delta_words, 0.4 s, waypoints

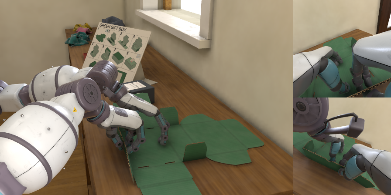R -67 481 800, -3 96 27, 95 -5 30, 0, tips 23 48 152, 33 66 154, 5 66 153. L -3 511 870, 8 97 -22, -96 2 -26, 82, tips 21 -7 153, 30 -110 154, 6 -108 153. Base. Camera 535, 0 38 93, 100 1 0

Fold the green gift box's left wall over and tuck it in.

R right 8 down 3 away 3 cw 2 tipleft 1t501526489i496482492m501494498 L left 1 down 13 tipnear 1 tipleft 1 open 4t500501500i500500500m499494503
